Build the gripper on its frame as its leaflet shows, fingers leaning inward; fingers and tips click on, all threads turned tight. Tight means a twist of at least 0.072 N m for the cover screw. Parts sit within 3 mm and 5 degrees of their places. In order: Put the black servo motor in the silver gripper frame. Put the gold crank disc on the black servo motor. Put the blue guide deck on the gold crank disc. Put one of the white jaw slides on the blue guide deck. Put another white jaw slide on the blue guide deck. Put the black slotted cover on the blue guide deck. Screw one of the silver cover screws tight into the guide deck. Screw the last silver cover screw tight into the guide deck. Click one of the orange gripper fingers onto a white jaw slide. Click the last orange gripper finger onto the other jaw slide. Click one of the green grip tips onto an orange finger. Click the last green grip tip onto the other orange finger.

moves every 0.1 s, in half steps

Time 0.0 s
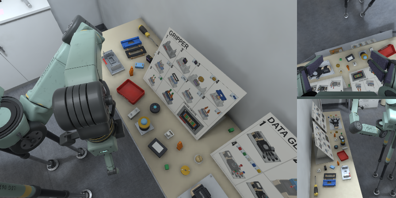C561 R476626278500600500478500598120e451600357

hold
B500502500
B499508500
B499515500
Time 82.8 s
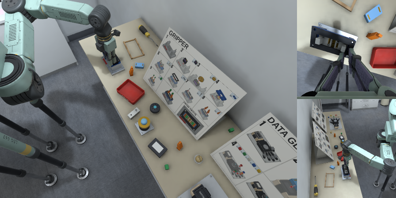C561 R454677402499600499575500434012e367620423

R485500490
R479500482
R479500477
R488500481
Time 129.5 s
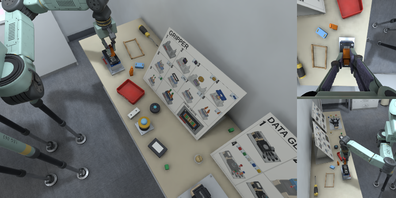C561 R457662408500600500414500449017e369618423

R499516504
R500506500
hold
hold
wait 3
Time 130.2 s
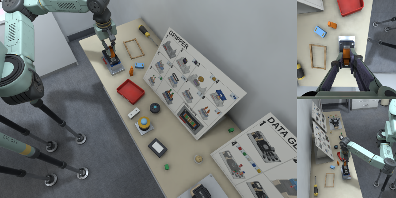C561 R456665408500600500413500450017e368619423

R500504500
R500508500498498499500
R500510500
R500510500
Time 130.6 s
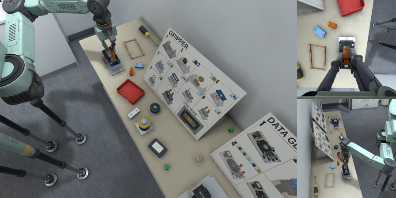C561 R456666408501600499414500449017e368620423

R500508500
hold
hold
hold
R500506500
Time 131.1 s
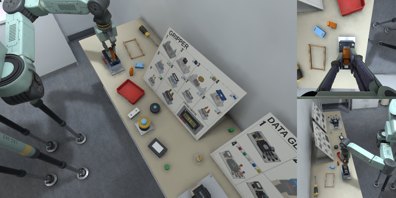C561 R456667408501600499414500449017e368620423

R500512500502500501500
R500516500
R500516500
R500516500
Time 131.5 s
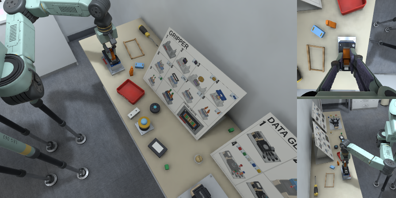C561 R456670408500600500414500449017e368621423

R500520500
hold
hold
R499512502
R499506502
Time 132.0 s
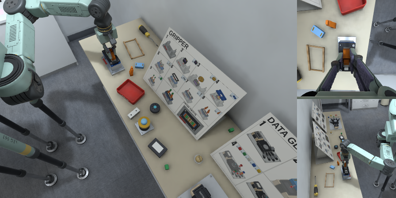C561 R456670408500600500414500449017e368622423

R500500500
R500494500
hold
R500494500
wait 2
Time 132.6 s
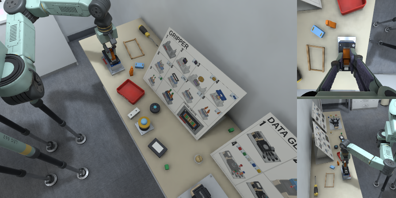C561 R456670408500600500414500449017e368621423

R500494500500500500523
hold
hold
hold
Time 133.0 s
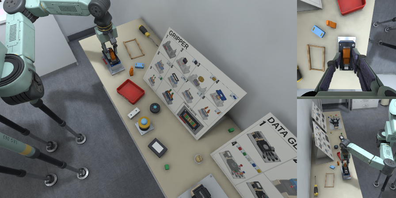C561 R456669408500600500414500449036e368621423

hold
hold
R500494500
R500480500
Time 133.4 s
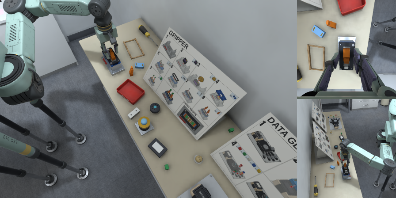C561 R456668408500600500414500449040e368621423

R502456501500496500500
R509432499500488500500
R522440493500472500500
R535476485500448500500
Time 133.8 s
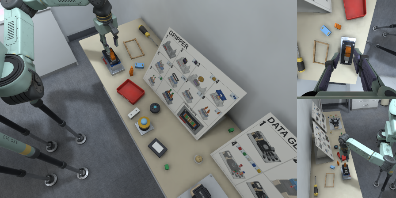C561 R459656407500600500423500436040e371614422

R544508480500434500500
R545516476500430500500
R545516476500428500500
R543518476500430500500e543492499
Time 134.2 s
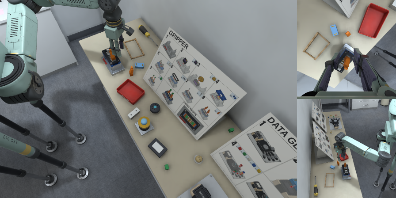C561 R469660403499600500465500406040e380607421

R543522476501428498500e545510504
R543528476501428498500
R541538477498432499500
R536550479498444499500e538524508
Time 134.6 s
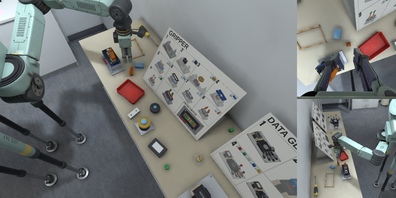C561 R478667397499600500516500401040e390607421

R525554486501460498500e531544514
R511546493501480498500e515536510
R503530497
R500514500
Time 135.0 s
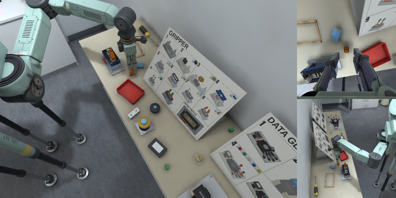C561 R481675396500600500529500404040e394614423

R500506500500500500500
hold
hold
hold
R500512500500502500494
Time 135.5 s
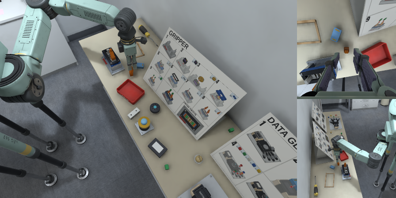C561 R481676396500600500529500404040e395615423

R498528499
R498544499
R500552500
R500546500
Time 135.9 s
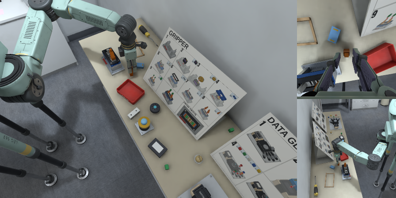C561 R481684396500600500529500404034e395618424

R500534500
R500516500
hold
hold
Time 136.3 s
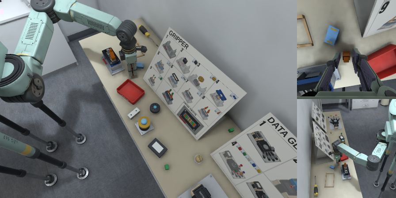C561 R481689396500600500528500404034e395620424

hold
R500500500500500500473
hold
hold
hold
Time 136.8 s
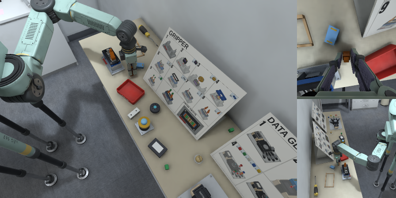C561 R481689396500600500528500404021e395620424

hold
hold
hold
hold
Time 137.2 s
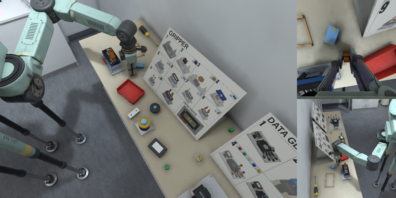C561 R481689396500600500528500404017e395620424

R499492502500502500500
R499478504
R494456517500514500500
R483434539500536500500
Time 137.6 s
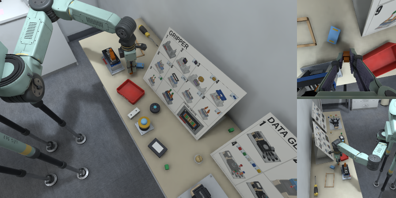C561 R480684398500600500524500403017e394618424

R473426560500554500500
R468432574500564500500
R463436578500572500500
R458444572502574501500
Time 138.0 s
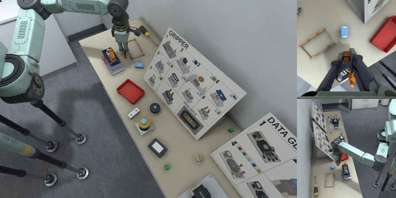C561 R474670410501600500484500401017e383617424

R452452561501574503500
R440462546501574503500
R428476522500572500500e430490489
R416494496500570500500e416494484
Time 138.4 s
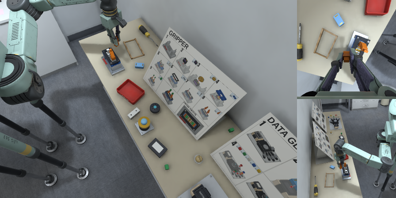C561 R460660422500600500431500428017e371617423

R426508487502556501500
R459524489499530502500
R487526495499512502500
R496518499
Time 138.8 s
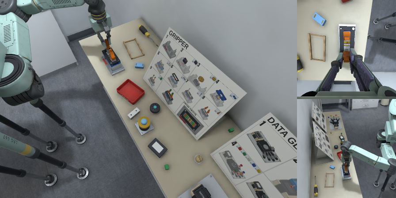C561 R450663420500600500414500449017e361620421

hold
hold
hold
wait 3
R500506500498500499500
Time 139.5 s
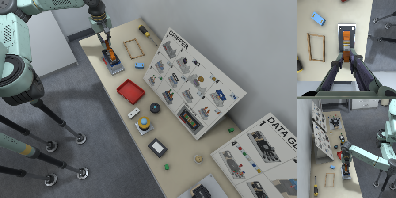C561 R450664420500600500413500450017e361620421

R500510500
R500510500498502499500
R500510500
hold
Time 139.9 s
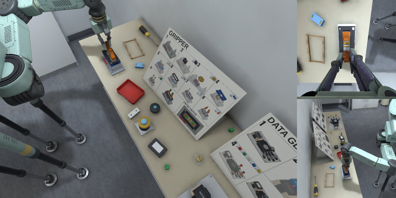C561 R450666420501600499413500451017e360622421

hold
R500500500
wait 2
R500506500
R500512500501500503500
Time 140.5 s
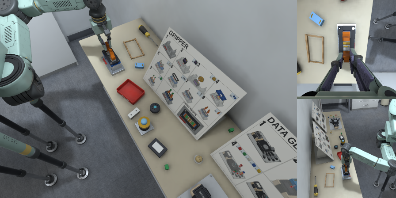C561 R450668420500600499413500451017e360622421

R500516500
R500518500
R500518500
R500520500
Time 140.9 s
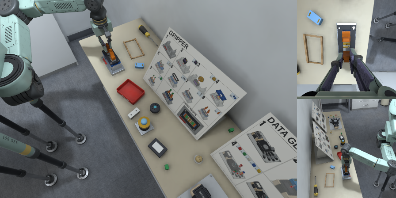C561 R450670420500600500413500451017e361623422

hold
hold
R499512502
R499506502
R500500500
